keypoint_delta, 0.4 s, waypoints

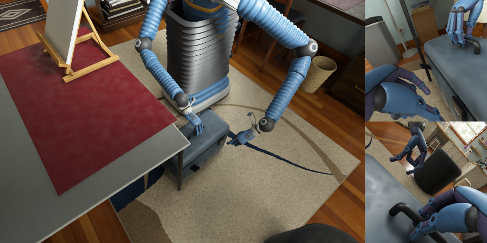R 117 1106 712, 14 98 -16, 64 -21 -74, 6, tips 14 25 146, 24 46 142, 6 45 142, -11 50 138. L 339 1132 669, -37 89 28, 72 8 68, 36, tips 15 -5 144, 15 -77 142, 6 -34 81, -9 -32 71. Camera 1462, 2 81 58, 100 -3 0

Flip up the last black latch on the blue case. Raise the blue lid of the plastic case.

R501500499504498496497501504t501526498i495484492m500497499r501492496 L458516538538518465530517460t499500500i500500500m500500500r500500500
